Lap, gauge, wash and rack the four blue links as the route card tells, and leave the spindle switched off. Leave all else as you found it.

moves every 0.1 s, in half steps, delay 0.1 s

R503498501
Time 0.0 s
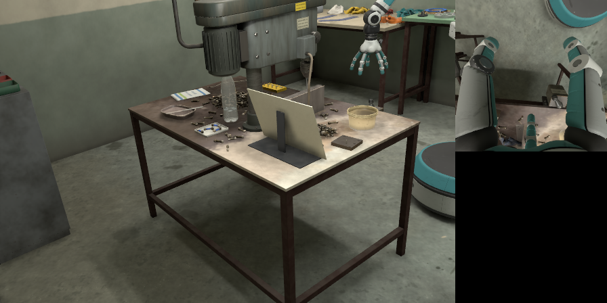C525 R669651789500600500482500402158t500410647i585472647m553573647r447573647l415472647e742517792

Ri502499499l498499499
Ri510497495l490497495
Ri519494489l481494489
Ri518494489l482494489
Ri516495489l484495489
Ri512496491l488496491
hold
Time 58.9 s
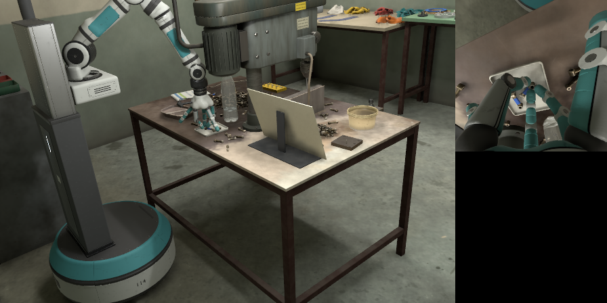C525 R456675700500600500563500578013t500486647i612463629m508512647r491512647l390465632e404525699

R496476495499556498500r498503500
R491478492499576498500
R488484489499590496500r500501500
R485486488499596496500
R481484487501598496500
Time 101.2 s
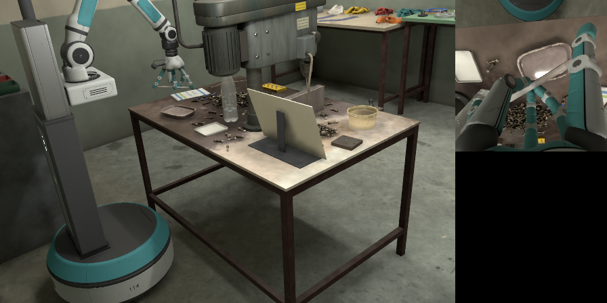C525 R423640749500600500536500593011t500486647i603467638m508511647r492511647l399467638e366501713

B480491438
B477490432
B475489428
B475489424
B474489422
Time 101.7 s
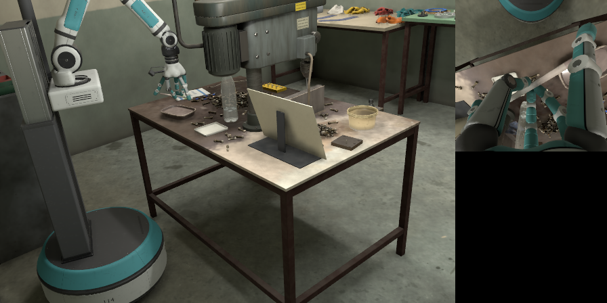C525 R428640708500600500560500580011t500486647i603467638m508511647r492511647l399467638e364501691

B474488422
B475488424
B476489427
B477490431
B479491437
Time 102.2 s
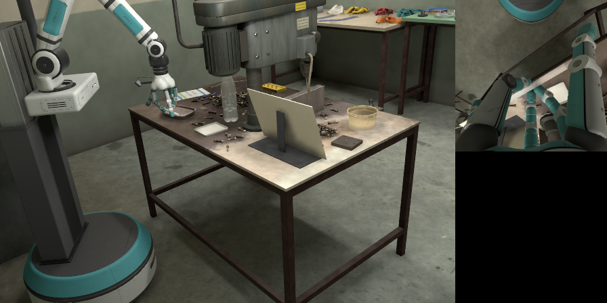C525 R422640667500600501579500561011t500486647i603467638m508511647r492511647l399467638e355501666

B481492444
B484493452
B487494462
Rt500504498m497496498r502496498 B491495472
B494497482
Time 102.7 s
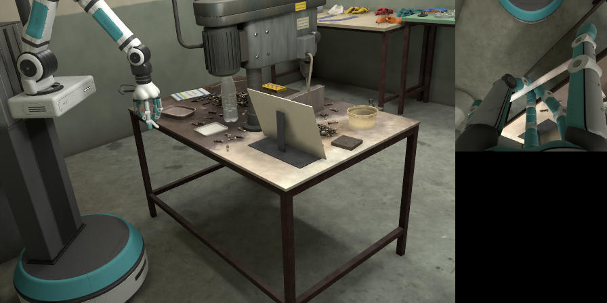C525 R410640639500600501590500544011t500486647i603467638m508511647r492511647l399467638e344501651

B498499492
B501500498
B504499499
B507498497
B509497496
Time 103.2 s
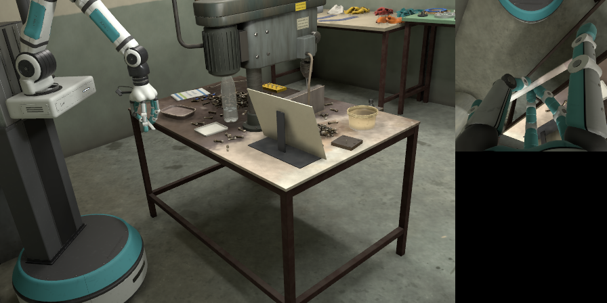C525 R409640634500600500591500541011t500486647i603467638m507511647r492511647l399467638e343501648

B512497495
B515496493
B518495492
B520495491
Rm499496497r501496498 B523494490
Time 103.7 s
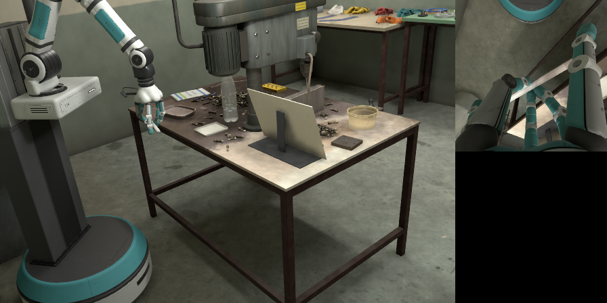C525 R416640627500600500592500538011t500486647i603467638m507511647r492511647l399467638e349501643

B525493489
B528492488
B530492487
B533491485
B535491484
